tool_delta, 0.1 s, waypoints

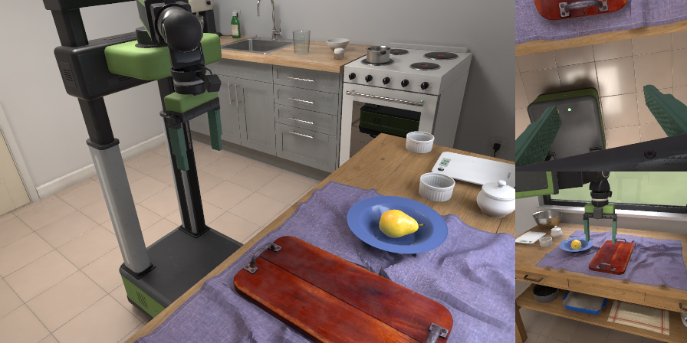R -148 360 742, -1 100 0, -57 0 -82, 99. Camera 614, -3 48 87, 100 6 0

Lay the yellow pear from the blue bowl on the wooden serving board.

R579445500501501500500
